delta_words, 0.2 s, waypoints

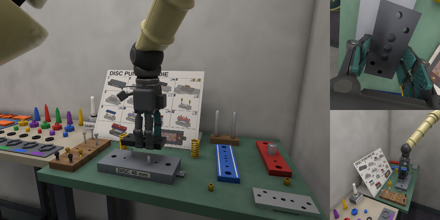R -47 223 550, 0 100 0, 29 0 96, 56. Base. Camera 1114, 0 24 97, 100 0 0

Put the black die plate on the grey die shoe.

R left 12 down 4 near 18 cw 1 close 10 B500500500
